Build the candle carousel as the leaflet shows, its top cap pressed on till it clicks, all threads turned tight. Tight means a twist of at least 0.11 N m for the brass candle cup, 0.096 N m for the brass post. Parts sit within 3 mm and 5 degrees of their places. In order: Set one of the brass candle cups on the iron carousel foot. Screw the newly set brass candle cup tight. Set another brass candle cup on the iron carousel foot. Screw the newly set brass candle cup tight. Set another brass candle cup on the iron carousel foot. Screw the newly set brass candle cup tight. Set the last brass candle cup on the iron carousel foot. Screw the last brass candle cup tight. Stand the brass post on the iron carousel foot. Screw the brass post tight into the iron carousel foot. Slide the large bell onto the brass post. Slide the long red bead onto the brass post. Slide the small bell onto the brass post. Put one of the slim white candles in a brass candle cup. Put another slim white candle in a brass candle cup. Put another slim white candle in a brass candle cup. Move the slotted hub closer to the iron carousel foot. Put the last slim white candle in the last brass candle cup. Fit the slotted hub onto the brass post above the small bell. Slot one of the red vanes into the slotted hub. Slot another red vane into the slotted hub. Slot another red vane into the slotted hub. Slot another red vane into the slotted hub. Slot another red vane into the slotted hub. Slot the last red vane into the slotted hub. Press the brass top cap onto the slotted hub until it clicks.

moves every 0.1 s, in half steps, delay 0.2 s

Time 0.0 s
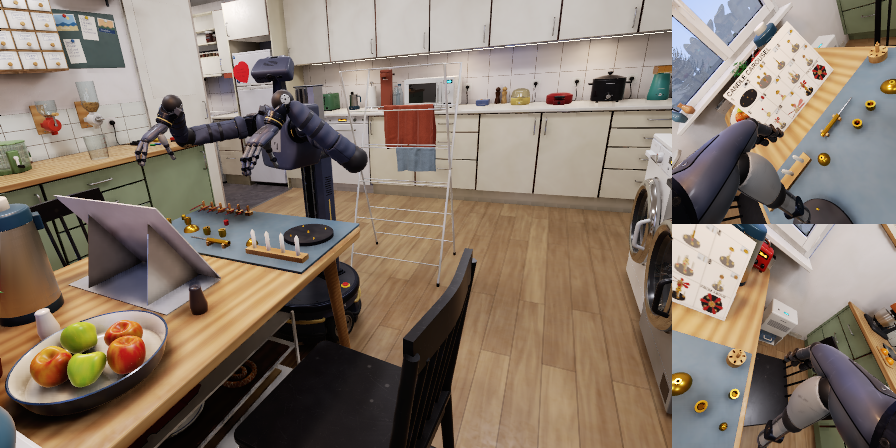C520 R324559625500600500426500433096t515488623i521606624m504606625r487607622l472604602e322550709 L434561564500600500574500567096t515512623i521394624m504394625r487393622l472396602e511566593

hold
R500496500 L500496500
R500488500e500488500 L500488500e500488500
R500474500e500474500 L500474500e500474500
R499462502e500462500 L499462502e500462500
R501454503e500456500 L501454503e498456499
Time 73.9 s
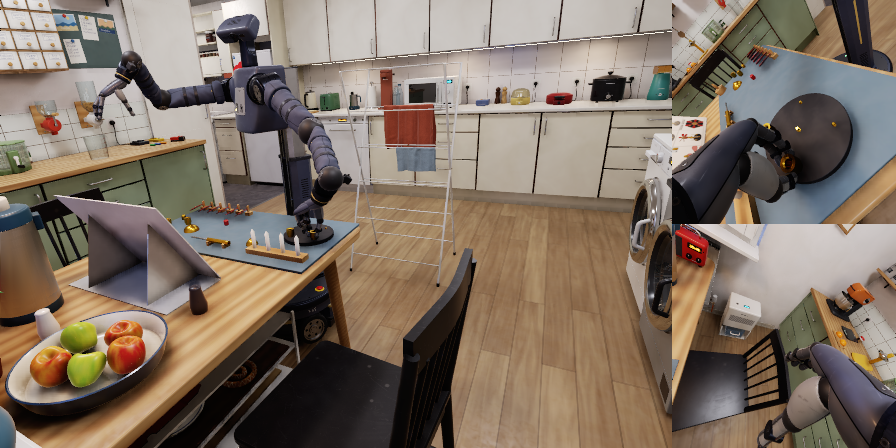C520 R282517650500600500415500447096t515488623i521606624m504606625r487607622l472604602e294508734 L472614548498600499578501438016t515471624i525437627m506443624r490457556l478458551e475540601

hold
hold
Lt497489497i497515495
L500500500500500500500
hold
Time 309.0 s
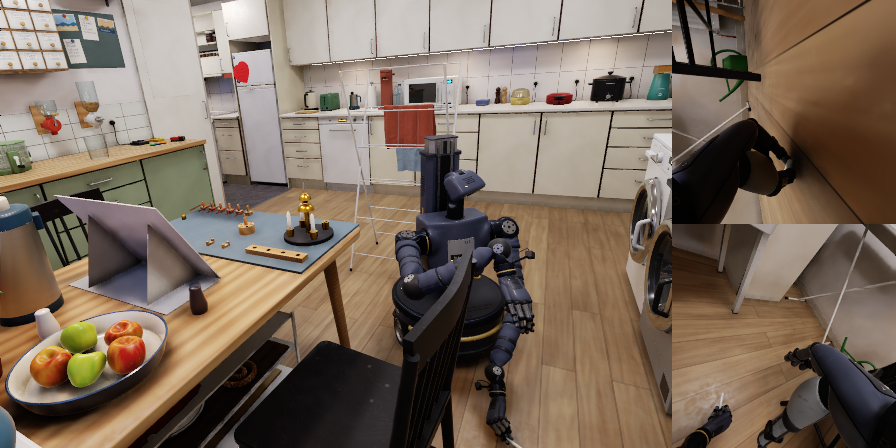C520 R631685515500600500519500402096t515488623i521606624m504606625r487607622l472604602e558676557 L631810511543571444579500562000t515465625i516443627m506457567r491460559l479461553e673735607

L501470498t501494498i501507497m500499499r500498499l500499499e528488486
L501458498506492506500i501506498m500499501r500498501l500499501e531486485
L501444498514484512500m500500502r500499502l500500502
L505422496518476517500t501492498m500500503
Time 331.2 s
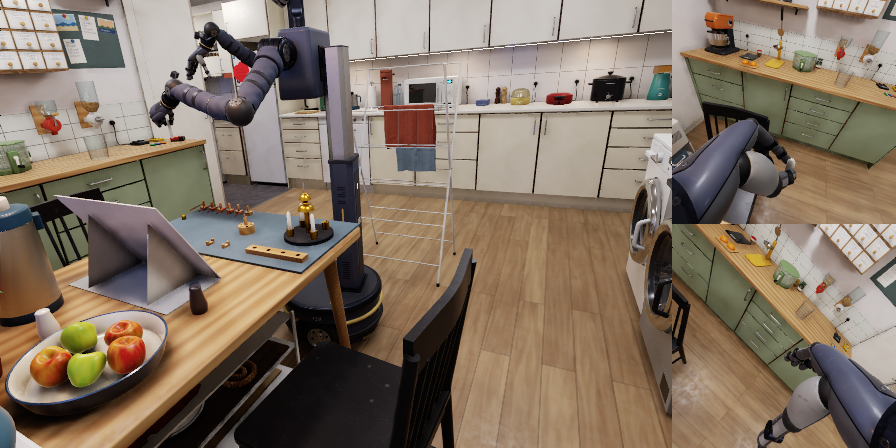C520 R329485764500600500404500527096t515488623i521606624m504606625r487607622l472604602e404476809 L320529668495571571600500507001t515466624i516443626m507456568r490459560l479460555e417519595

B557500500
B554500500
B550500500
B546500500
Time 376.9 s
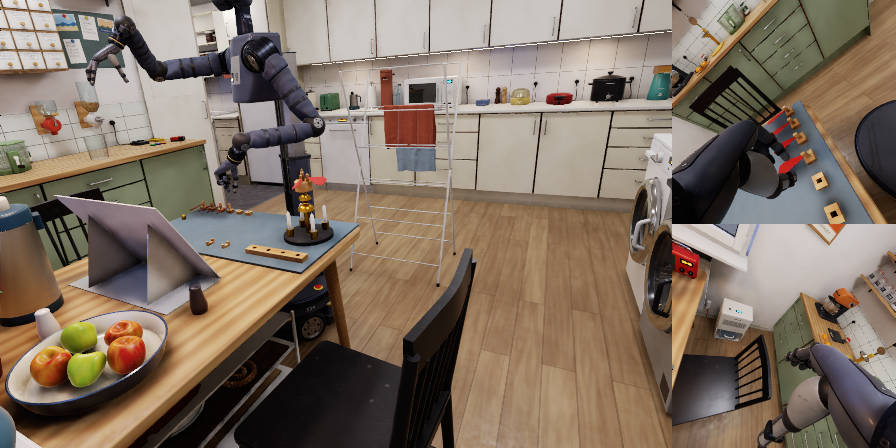C520 R279485659500600500414500448096t515488623i521606624m504606625r487607622l472604602e294476742 L384598640500600500590500456006t515468625i516438626m507456574r490459565l478461559e474542664

L486538513
L495524504
L499508502
hold
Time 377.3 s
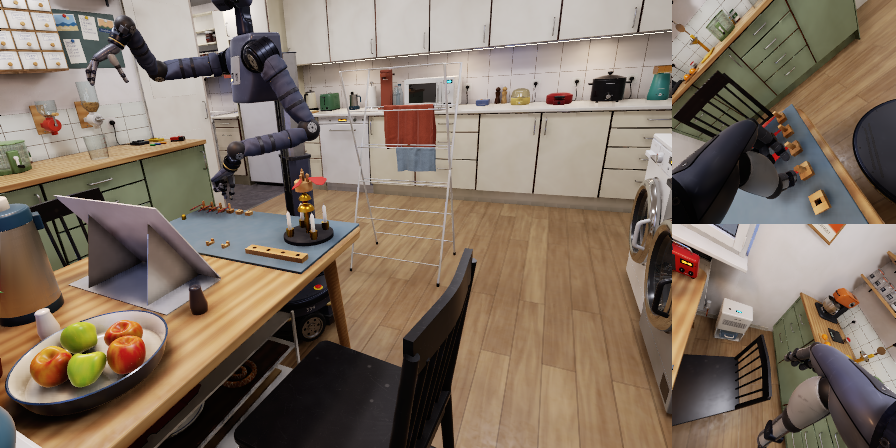C520 R279485659500600500414500448096t515488623i521606624m504606625r487607622l472604602e294476742 L379606644500600500588500452006t515468625i516438626m507456574r490459565l478461559e468546664

hold
L500510500
L497524501500498500500
L497528501
L498526499t500494500i500505500
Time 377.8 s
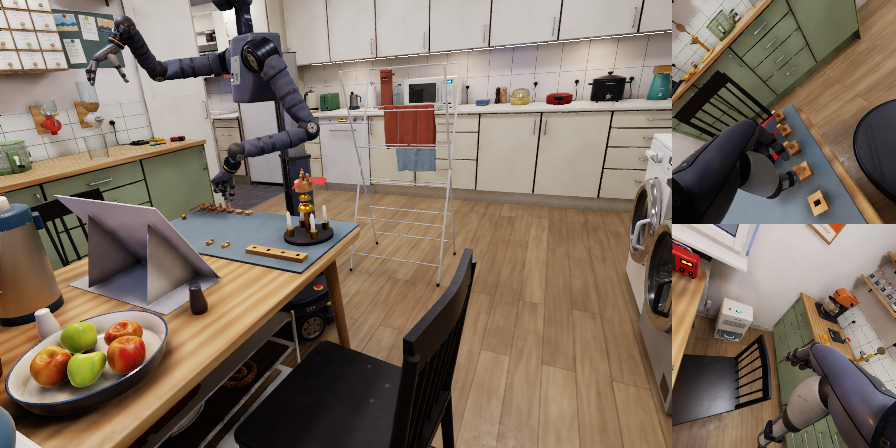C520 R279485659500600500414500448096t515488623i521606624m504606625r487607622l472604602e294476742 L379607644500600500588500452006t515468625i516438626m507456574r490459565l478461559e468546664

L498518499i500506500
L500512500t500494500i500507500
Lt500494500i501507500
hold
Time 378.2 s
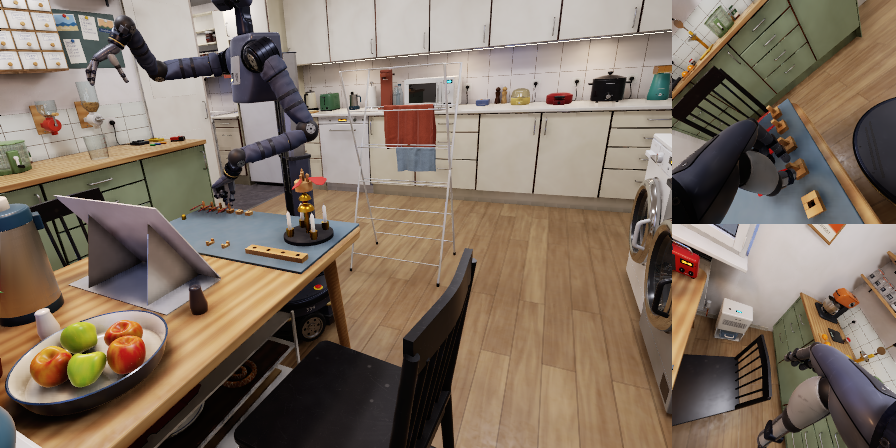C520 R279485659500600500414500448096t515488623i521606624m504606625r487607622l472604602e294476742 L378612644500600500588500453001t515464625i516442626m507456574r490459565l478461559e467546664

Lt500495498i501506498
Lt501491496i501510496m500500497r500500497l501499498
Lt501490496
Lm500500497r500500497l501499497
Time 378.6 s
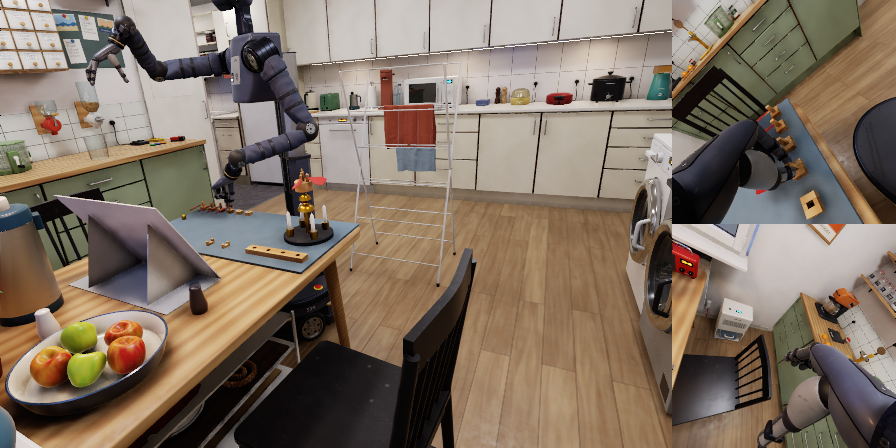C520 R279485659500600500414500448096t515488623i521606624m504606625r487607622l472604602e294476742 L378613644500600500588500453000t515462625i516445626m507456574r490459565l478461559e467546664

Lm500500497r500500497
Lm500500497l500500498
Lm500500497r500500497l500500498
hold
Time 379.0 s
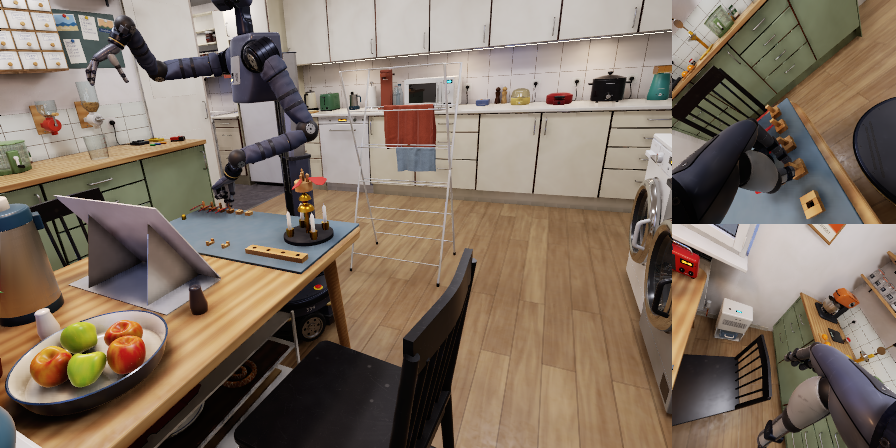C520 R279485659500600500414500448096t515488623i521606624m504606625r487607622l472604602e294476742 L378613644500600500588500453000t515462625i516446626m507456570r490459562l479460556e467546664

L500496500t502491497m500500497r500499497l500499498
L501474498e503498506
L506450494500498500500m500500497r500499498l500499498
L520436484500488500500
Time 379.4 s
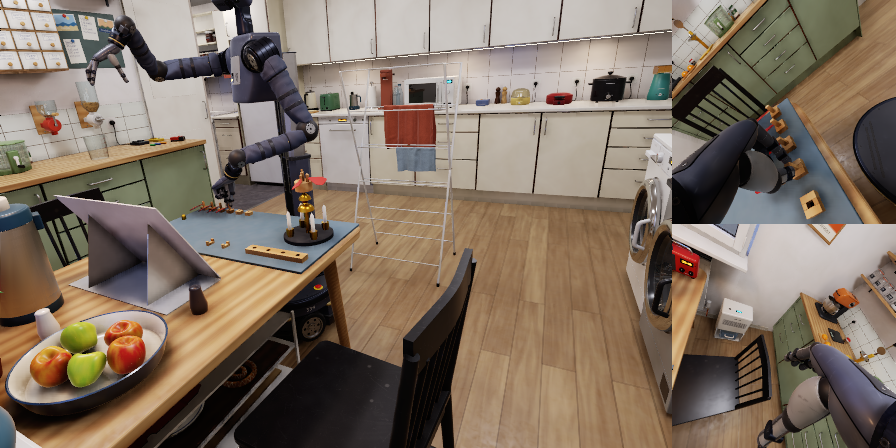C520 R279485659500600500414500448096t515488623i521606624m504606625r487607622l472604602e294476742 L378612644500600500588500453000t515462625i516445626m507456566r490459558l478459553e467546665

L540434469500478500500
L557440456500462500500t501491497m500499499r500499499l500499499
L566450447500448500500
L572456444501442498500e552460543
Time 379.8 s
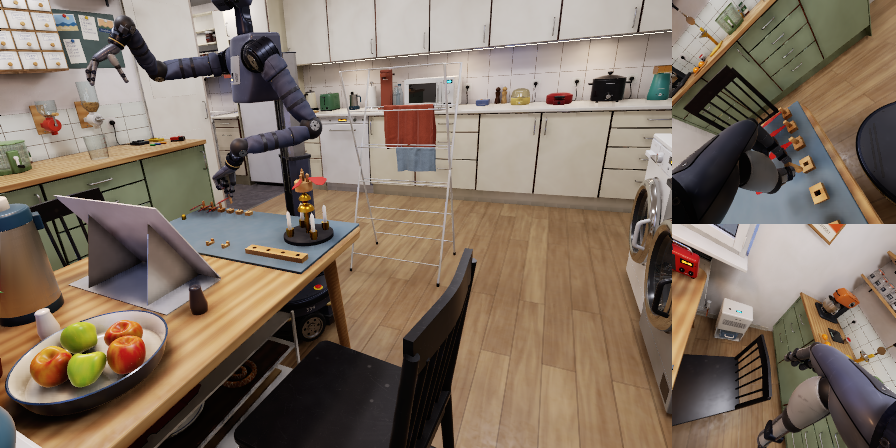C520 R279485659500600500414500448096t515488623i521606624m504606625r487607622l472604602e294476742 L383600641500600500592500460000t515462625i516446626m507456564r490458557l478459552e472543666

L574456441498442499500e552458534
L576458437498444499500e554452523
L576458437500444500500e538460530
L578458438500444500500e532462529
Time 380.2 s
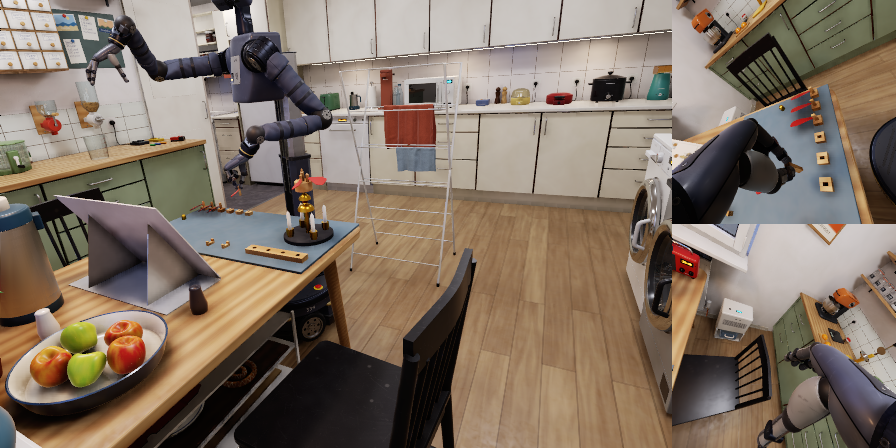C520 R279485659500600500414500448096t515488623i521606624m504606625r487607622l472604602e294476742 L397590629500600500600500499000t515462624i516446626m507455563r490457556l478458551e483535674

L577458440500444500500e528466527
L577458440498444499500
L576458437498444499500
L576460437501444498500
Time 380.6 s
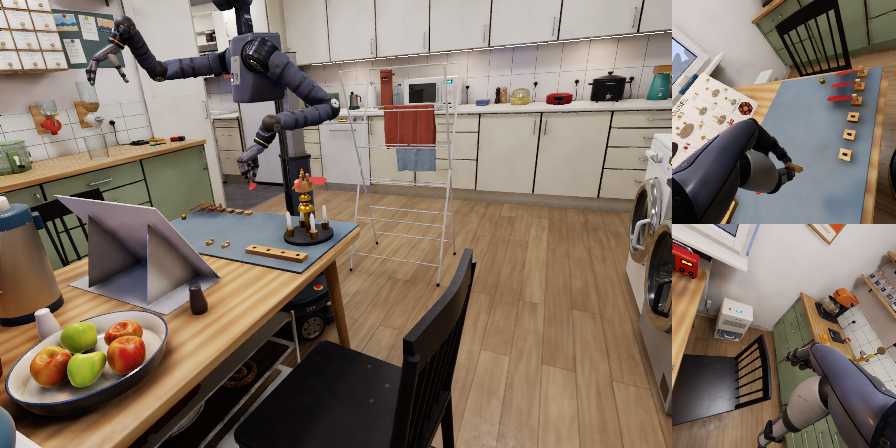C520 R279485659500600500414500448096t515488623i521606624m504606625r487607622l472604602e294476742 L414581615499600500592500539000t515462624i516446626m507455563r490457556l478458551e491527679

L576460437501444498500
L578462438498444499500
L579462436498444499500
L578462438501444498500
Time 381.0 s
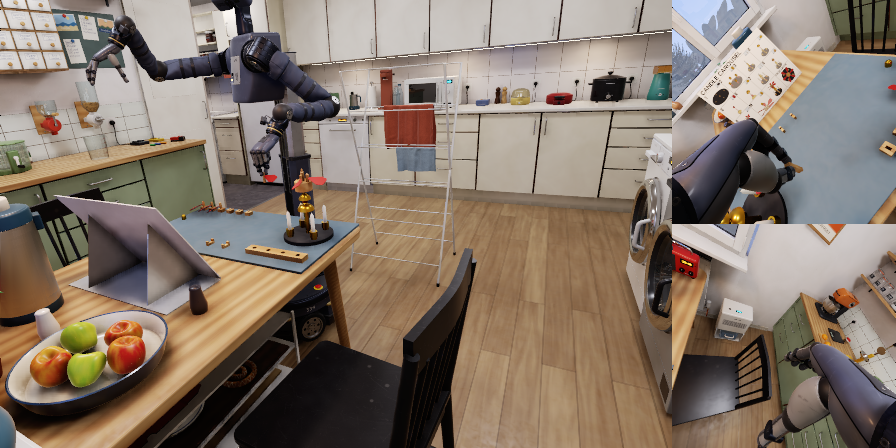C520 R279485659500600500414500448096t515488623i521606624m504606625r487607622l472604602e294476742 L432571600499600500564500577000t515462624i516446626m507455563r490457556l478458551e490527685

L576460437501444498500
L577462435499444497500
L579464436498444499500
L578466438500444500500
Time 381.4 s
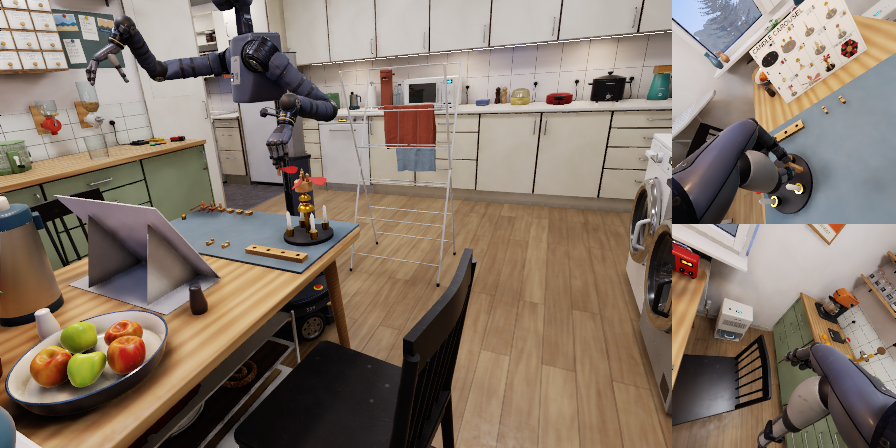C520 R279485659500600500414500448096t515488623i521606624m504606625r487607622l472604602e294476742 L446564588499600500533500594000t515462624i516446626m507455563r490457556l478458551e487530682

L573468438501444498500
L562476445501446498500
L551488457499450497500
L542506466499466497500
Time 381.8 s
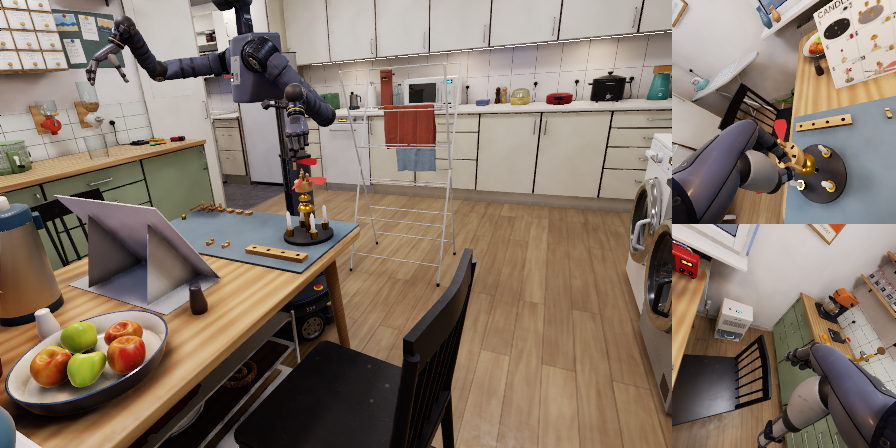C520 R279485659500600500414500448096t515488623i521606624m504606625r487607622l472604602e294476742 L463556575499600500492500600000t515462624i516446626m507455563r490457556l478458551e485534671

L533518473501484498500
L521530482
L510536490
L504526497
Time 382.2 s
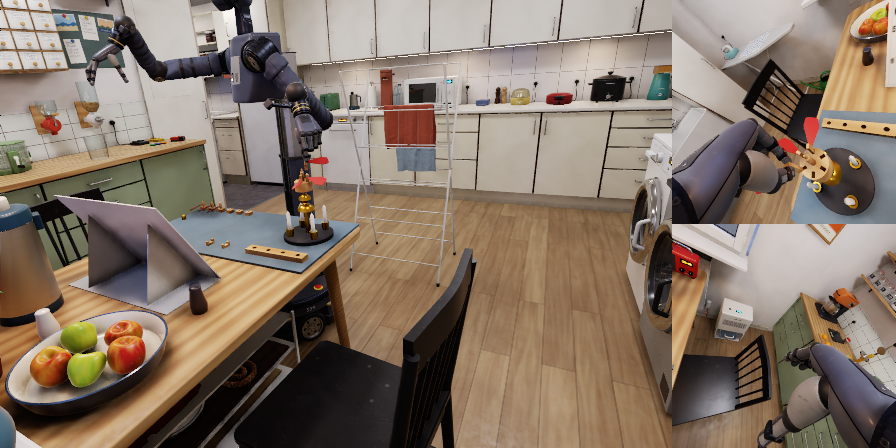C520 R279485659500600500414500448096t515488623i521606624m504606625r487607622l472604602e294476742 L472557567499600500467500594000t515462624i516446626m507455563r490457556l478458551e483536663

hold
L497500501
hold
L500500500500498500500
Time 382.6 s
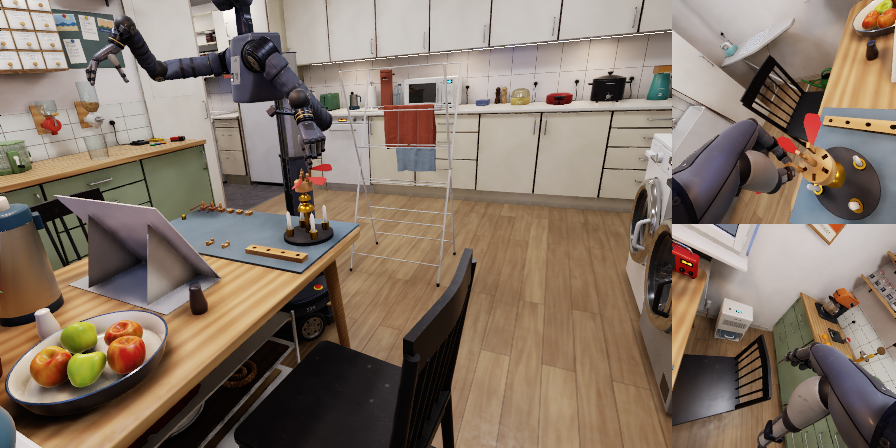C520 R279485659500600500414500448096t515488623i521606624m504606625r487607622l472604602e294476742 L473562565500600500467500594000t515462624i516446626m507455563r490457556l478458551e482537664

L497502498502494497500
L493504496502488492500
L493504496502486492500
L493504496503488495500
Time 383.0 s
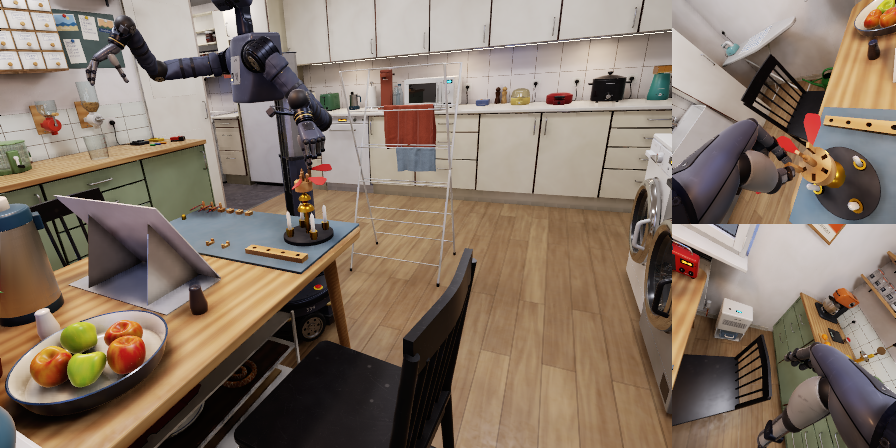C520 R279485659500600500414500448096t515488623i521606624m504606625r487607622l472604602e294476742 L473562565501600501465500594000t515462624i516446626m507455563r490457556l478458551e481537663

hold
L500502500501498498500
L502504501
L500508500
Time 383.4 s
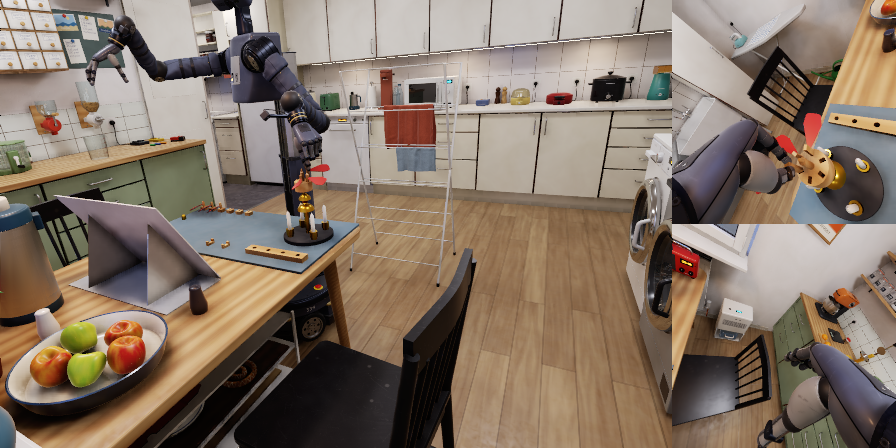C520 R279485659500600500414500448096t515488623i521606624m504606625r487607622l472604602e294476742 L472563564505600503457500590000t515462624i516446626m507455563r490457556l478458551e479539660

L499512502
L499512502
L500512500
L500512500
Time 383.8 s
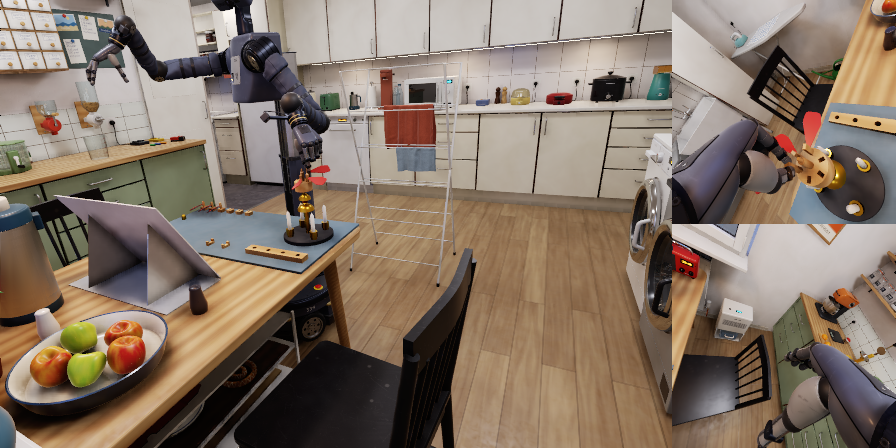C520 R279485659500600500414500448096t515488623i521606624m504606625r487607622l472604602e294476742 L472564564505600503457500590000t515462624i516446626m507455563r490457556l478458551e479539660

L502510501
L502506501
hold
hold
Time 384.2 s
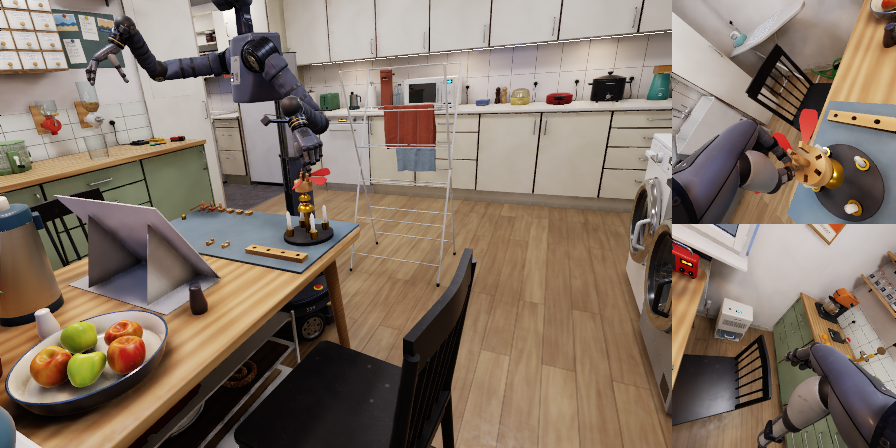C520 R279485659500600500414500448096t515488623i521606624m504606625r487607622l472604602e294476742 L472567565505600503457500590000t515462624i516446626m507455563r490457556l478458551e478539661

L498500499500510500500
L499500497500522500500t502491497i501508497
L501500494500534500500
L502500492500544500500
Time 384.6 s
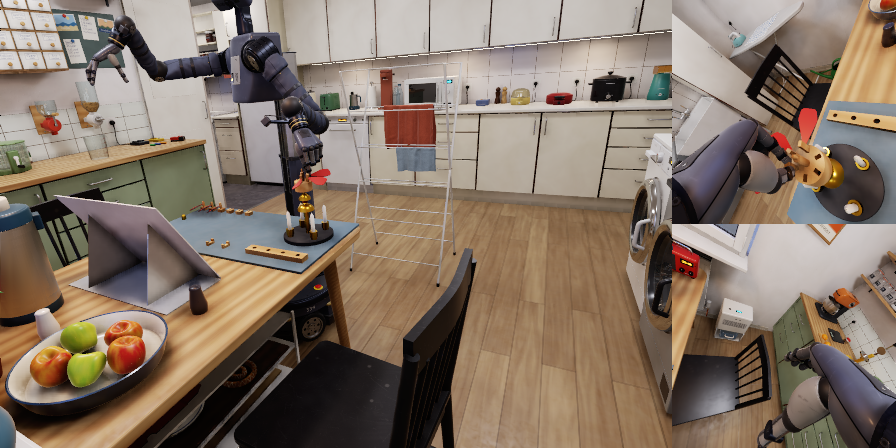C520 R279485659500600500414500448096t515488623i521606624m504606625r487607622l472604602e294476742 L472567565505600503460500592000t515462624i516446626m507455563r490457556l478458551e479539662

L502500492500548500500
L499500493499548502500
L498498492499548502500
L498498492500550500500
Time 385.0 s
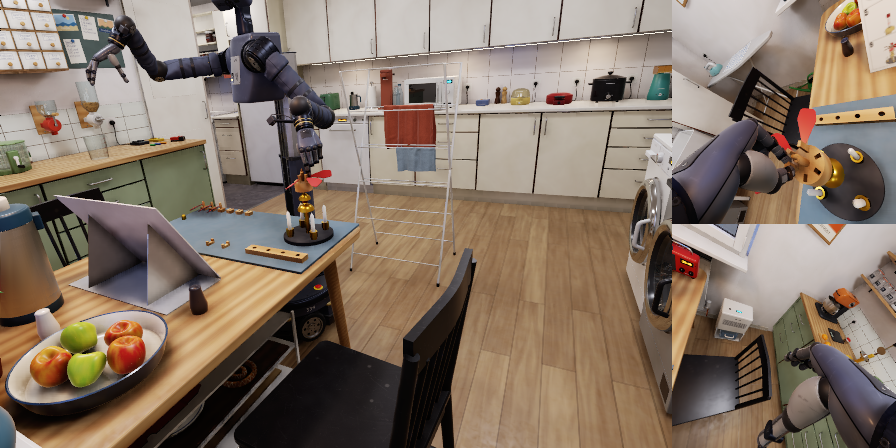C520 R279485659500600500414500448096t515488623i521606624m504606625r487607622l472604602e294476742 L472567563506600501488499599000t515462624i516445626m507455563r490457556l478458551e486534663

L499500493500550500500
L497500494499548502500
L497500494499548502500
L494500494500550500500
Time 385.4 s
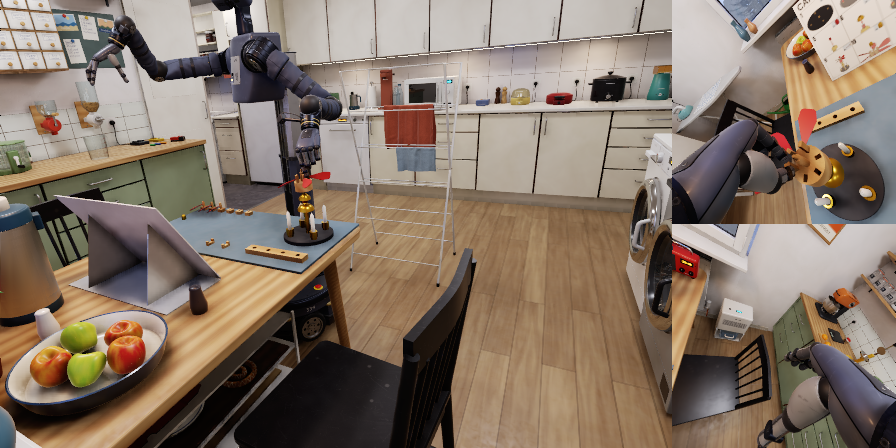C520 R279485659500600500414500448096t515488623i521606624m504606625r487607622l472604602e294476742 L472567561506600499525499597000t515462624i516445626m507455563r490457556l478458551e494526662

L494500494500550500500
L494500494500550500500
L494500494500548500500
L493500496500548500500
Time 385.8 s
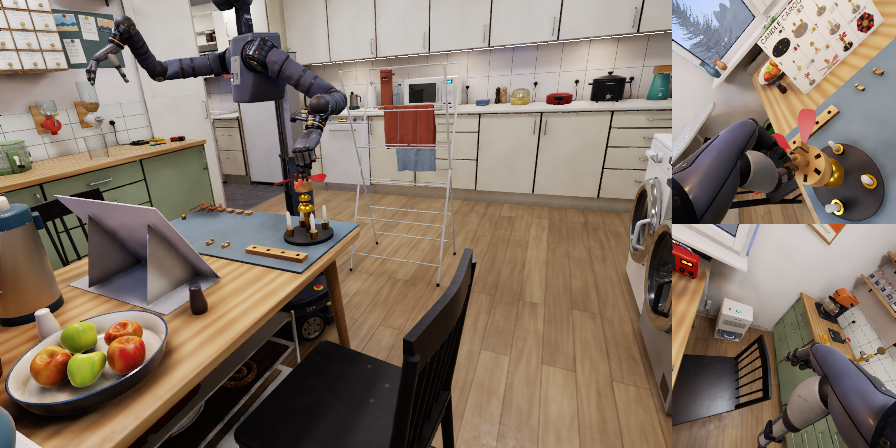C520 R279485659500600500414500448096t515488623i521606624m504606625r487607622l472604602e294476742 L471567560505600497557500582000t515462624i516445626m507455563r490457556l478458551e498519657

L492500498500550500500
L492498498500550500500
L492498498500550500500
L492500498500550500500
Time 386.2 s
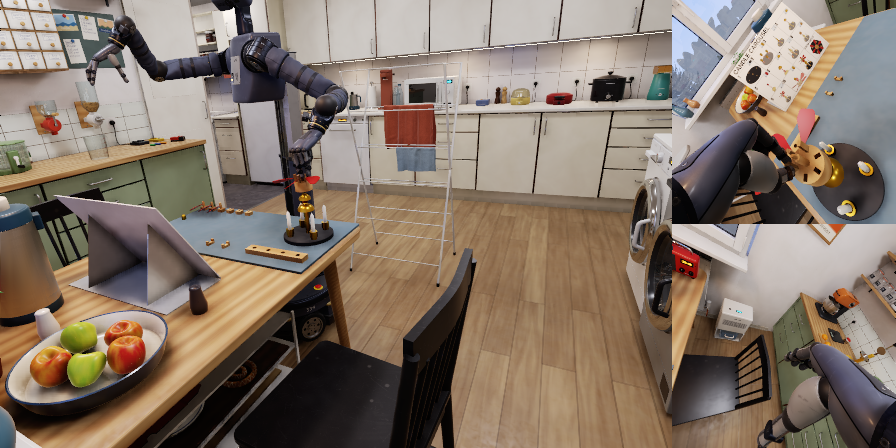C520 R279485659500600500414500448096t515488623i521606624m504606625r487607622l472604602e294476742 L469567559504600495583499556000t515462624i516445626m507455563r490457556l478458551e499516650

L492500498500548500500
L491500500502548501500
L490500501502550501500
L492500502500550500500
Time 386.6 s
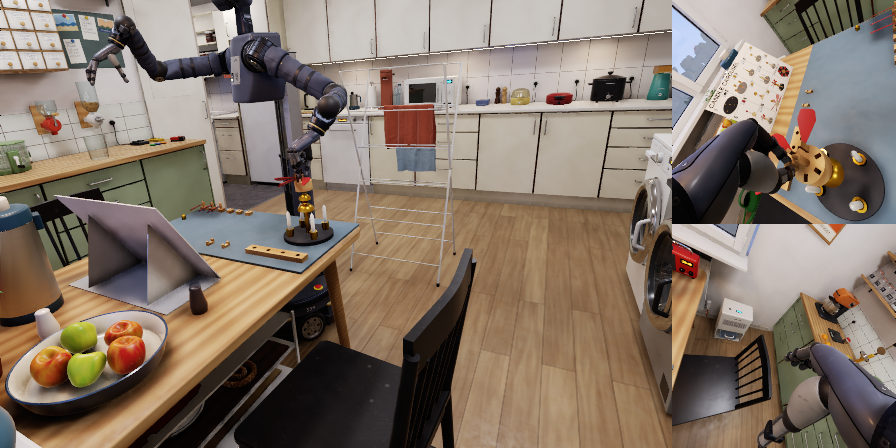C520 R279485659500600500414500448096t515488623i521606624m504606625r487607622l472604602e294476742 L467567558502600494597500523000t515462624i516445626m507455563r490457556l478458551e498514641

L493500501500548500500
L492498502500548500500
L494498503500550500500
L493500505500550500500
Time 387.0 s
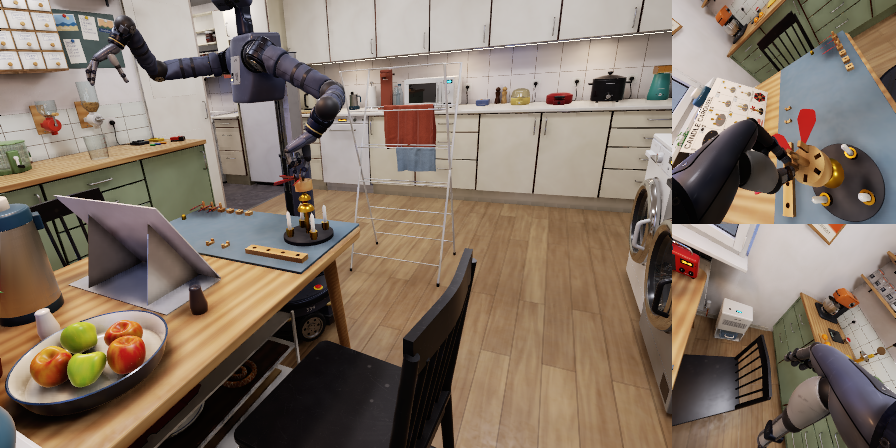C520 R279485659500600500414500448096t515488623i521606624m504606625r487607622l472604602e294476742 L466567559499600494599500487000t515462624i516445626m507455563r490457556l478458551e495511632

L493500505500548500500
L494500506501546498500
L495500504501538498500e490480469
L497500505500528500500
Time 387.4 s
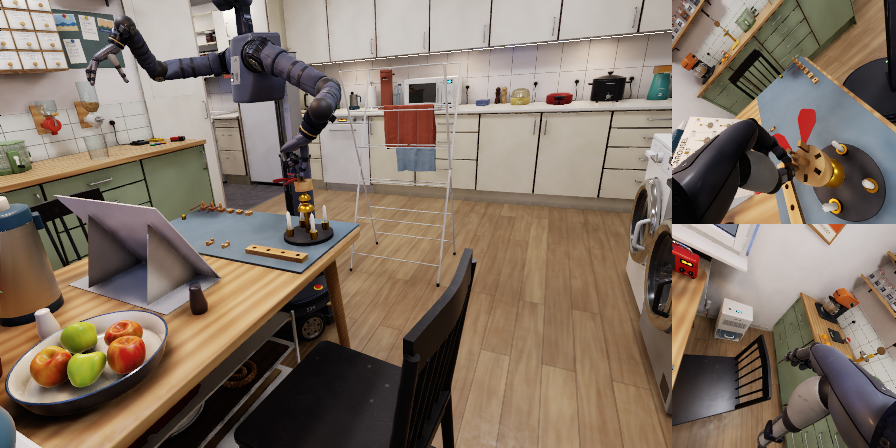C520 R279485659500600500414500448096t515488623i521606624m504606625r487607622l472604602e294476742 L464567559497600494588500452000t515462624i516445626m507455563r490457556l478458551e492508623

L498498503500516500500
L499498502
hold
hold
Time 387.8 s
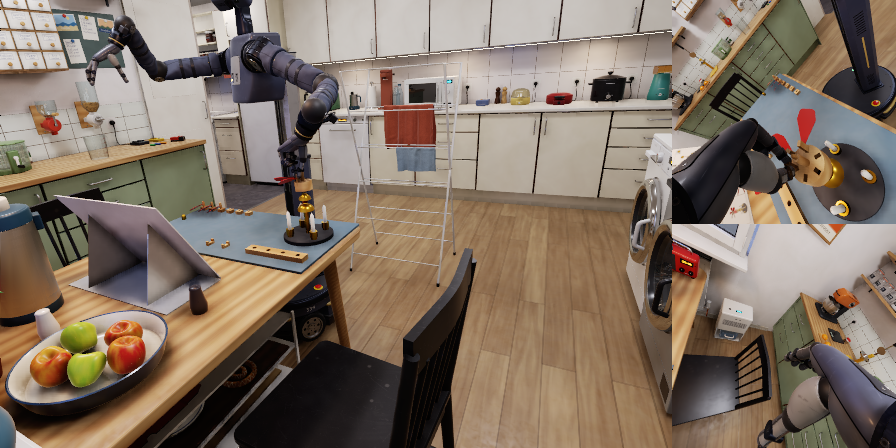C520 R279485659500600500414500448096t515488623i521606624m504606625r487607622l472604602e294476742 L463567560496600495575500434000t515462624i516445626m507455563r490457556l478458551e490505619

L500500500500496500500t501496499i501505499
L501500498500492500500t501500500i500501500
Lt500502500i500499500
Lt500503500i500497500
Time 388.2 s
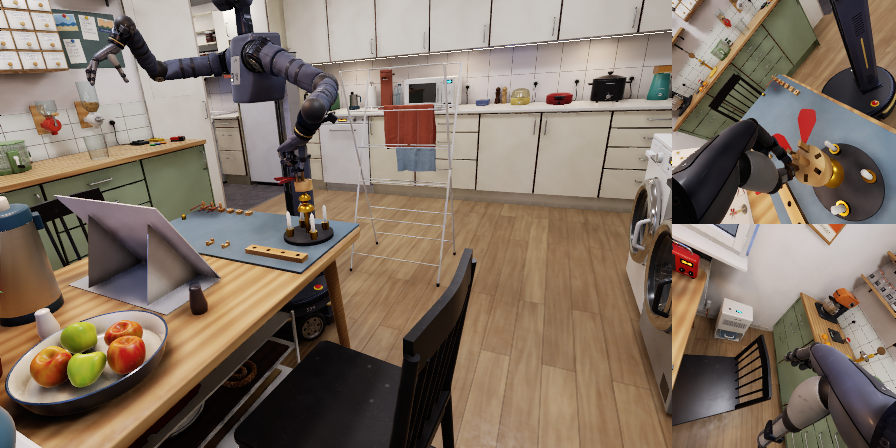C520 R279485659500600500414500448096t515488623i521606624m504606625r487607622l472604602e294476742 L463567560496600495576500435000t515462624i516445626m507455563r490457556l478458551e490505619

Lt500503500i500496500
L499496502t500504500i499495500m500500502r500501502l500501501
L498472503t500502500m500501506r500501504l501503503
L492448510t500502500m500501504l500501503
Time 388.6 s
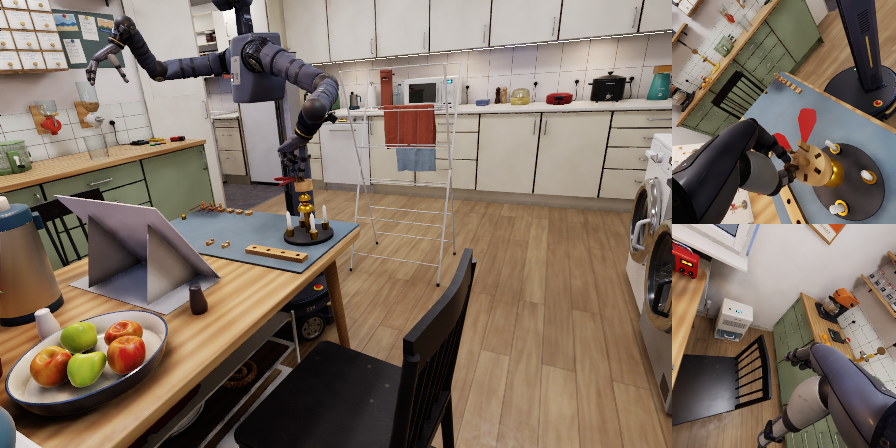C520 R279485659500600500414500448096t515488623i521606624m504606625r487607622l472604602e294476742 L463567560496600495577500437001t515465625i516442626m507455563r490457556l478458551e490505619

L466446532500498500500t500502500i500498500m500502505r500501506l501501505
L439460556503496499500i500499499m500501504
L424486570503496499500m500501504r500501505l501501504e519518547
L420512574503496499500r500500502e515522547
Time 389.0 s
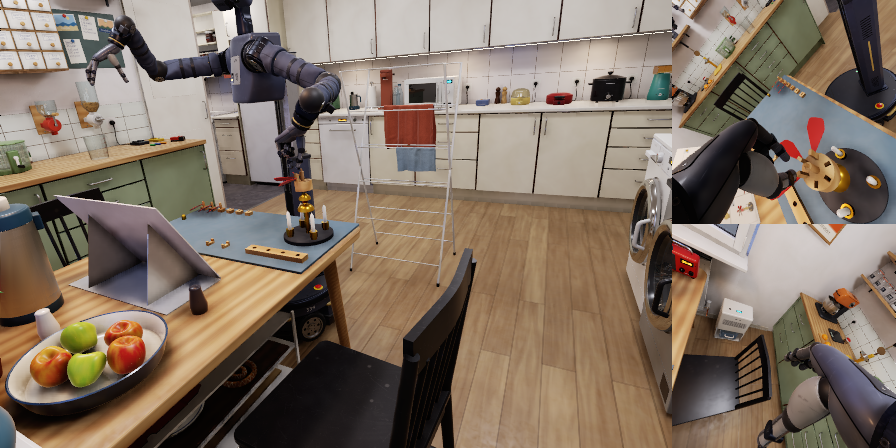C520 R279485659500600500414500448096t515488623i521606624m504606625r487607622l472604602e294476742 L460559563496600495578500437005t515468625i515438626m507456568r490459561l478460555e493504623

L417526575502494501500m499500502r500500502e510526544
L417530575502494501500l500500501
L417530575502496501500m500499502
L416532577502496501500
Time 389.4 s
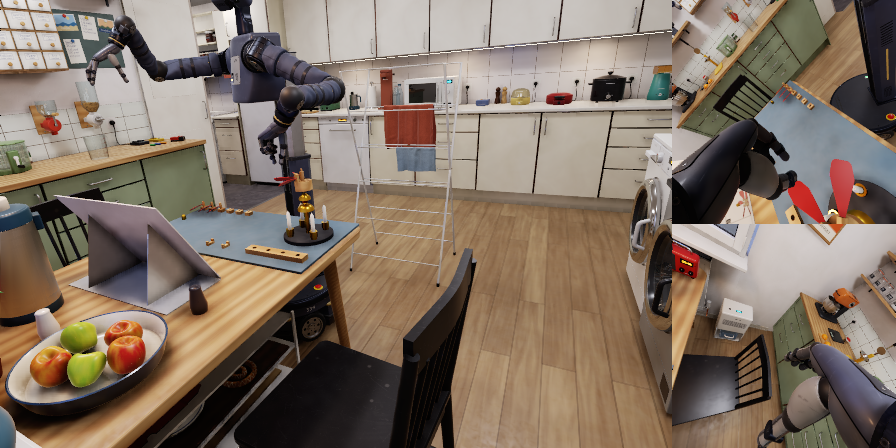C520 R279485659500600500414500448096t515488623i521606624m504606625r487607622l472604602e294476742 L444559578498600496580499440006t515469624i515438625m507457573r490460566l479461559e496509632

L417532575502496501500
L417534575502496501500
L418536573502496501500
L421538573502496501500
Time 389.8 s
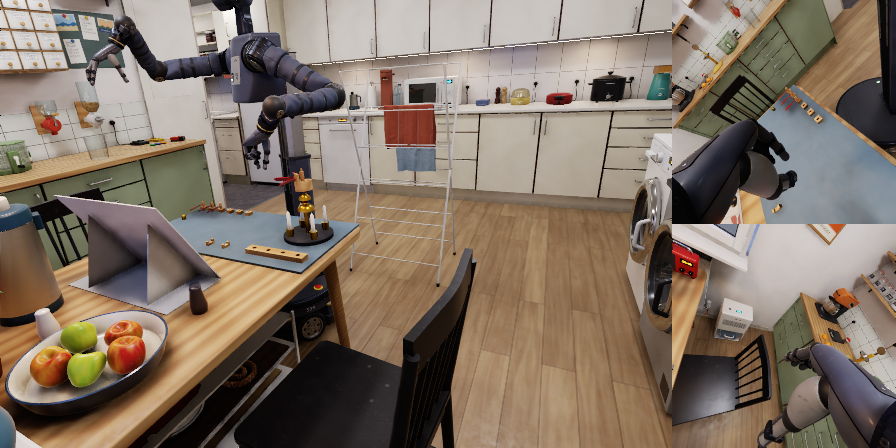C520 R279485659500600500414500448096t515488623i521606624m504606625r487607622l472604602e294476742 L427566595499600497582499442007t515469624i515438625m507456574r490460566l479461560e496515638

L421540573502496501500
L421540573502494501500
L421542573
L422544571500496500500
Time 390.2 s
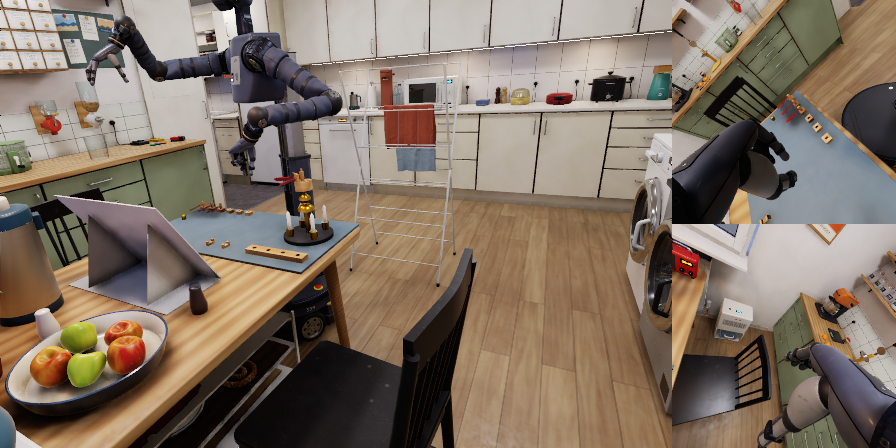C520 R279485659500600500414500448096t515488623i521606624m504606625r487607622l472604602e294476742 L410574611499600498583500445007t515469624i515438625m507456574r490460566l479461560e492521640

L422544571500496500500
L422546571502494501500
L424546572e445556533
L424546570502496501500e441556540
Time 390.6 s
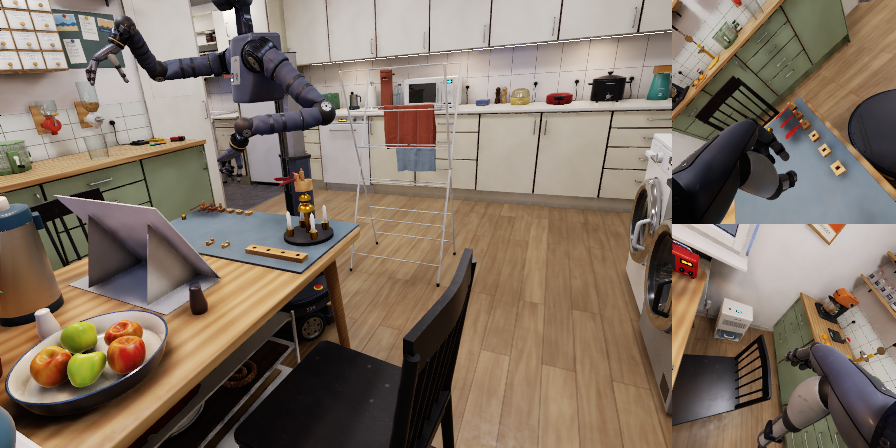C520 R279485659500600500414500448096t515488623i521606624m504606625r487607622l472604602e294476742 L393583626500600498585499447007t515469624i515438625m507456574r490460566l479461560e484530642

L429546566502496501500e441550540
L435546560500496500500
L448544549500496500500
L461542538
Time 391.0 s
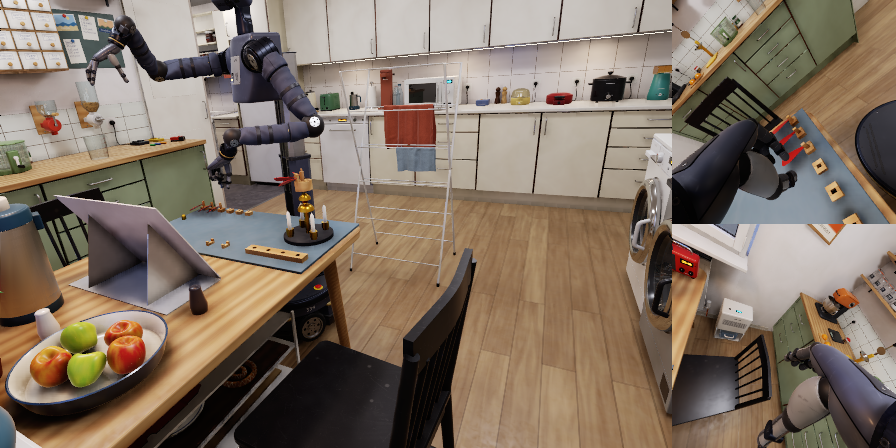C520 R279485659500600500414500448096t515488623i521606624m504606625r487607622l472604602e294476742 L377593641500600500587500450007t515469624i515438625m507456574r490460566l479461560e472542649

L476542523
L489540512
L495526504
hold
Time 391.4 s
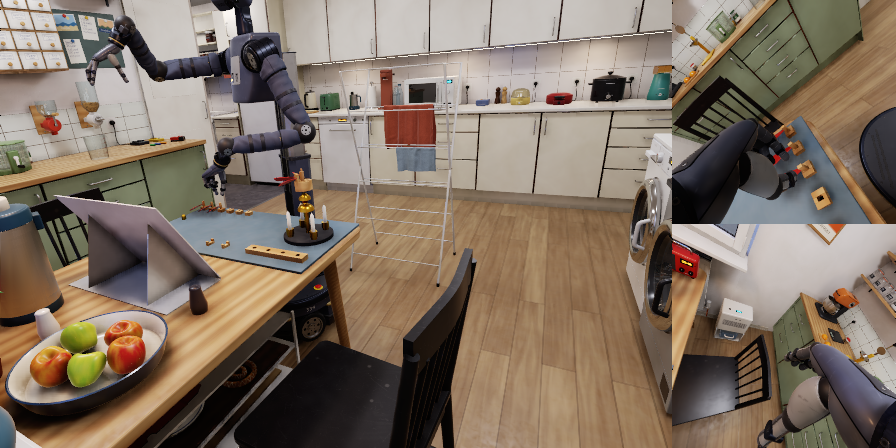C520 R279485659500600500414500448096t515488623i521606624m504606625r487607622l472604602e294476742 L369603650500600500588500452007t515469624i515438625m507456574r490460566l479461560e464547655

hold
hold
L500512500500498500500
L497524501500496500500
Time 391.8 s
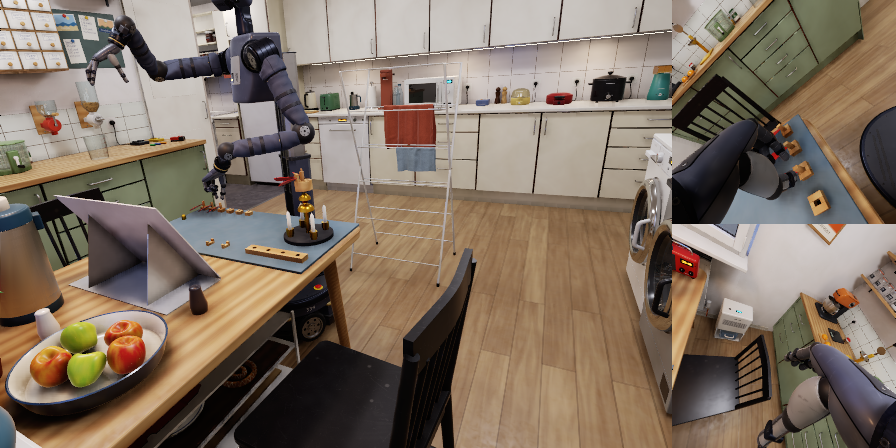C520 R279485659500600500414500448096t515488623i521606624m504606625r487607622l472604602e294476742 L368606650500600500588500452007t515469624i515438625m507456574r490460566l479461560e463547655

L497528501500496500500
L498526499t500495500i500503500
L500518500i500504500
L499510502t500495500e495502509
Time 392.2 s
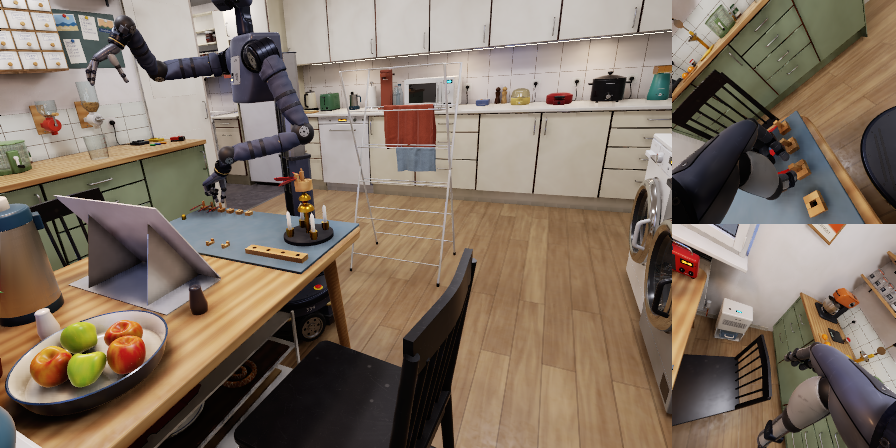C520 R279485659500600500414500448096t515488623i521606624m504606625r487607622l472604602e294476742 L367611650500600500589500454007t515469625i515438625m507456574r490460566l479461560e462548656

L499504502t500495500i501504500
Lt500495500i501504500
Lt500495500i501504500
Lt500498499i500501499
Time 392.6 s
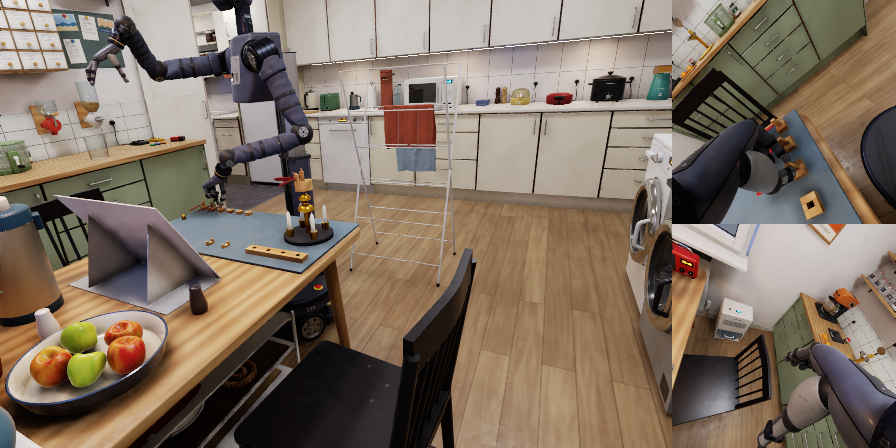C520 R279485659500600500414500448096t515488623i521606624m504606625r487607622l472604602e294476742 L367613650500600500589500454000t515462625i516442625m507456574r490460566l479461560e461548658

Lt500494498i500505498m500500498r500500498l500500499
Lt501491497i501508497m500500497r500500497l500500497
Lm500500497l501500497
Li501509497m500500497r500500497
Lm500500497r500500497l501499498
